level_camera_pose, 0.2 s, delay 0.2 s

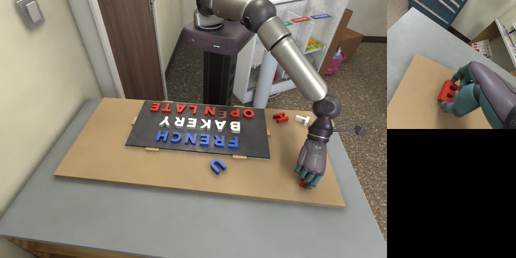R 359 642 401, 0 100 0, -34 0 -94, 29, tips 15 16 124, 15 76 125, 6 44 70, -10 40 62, -21 39 56. Base. Camera 682, -1 71 70, 100 2 0
R590661350500600500466500406029t500500500i500500500m500500500r500500500l500500500 B500500500

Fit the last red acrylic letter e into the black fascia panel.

R590656350500600500466500406014t501514498i502486498m500500495r500500496l500500497
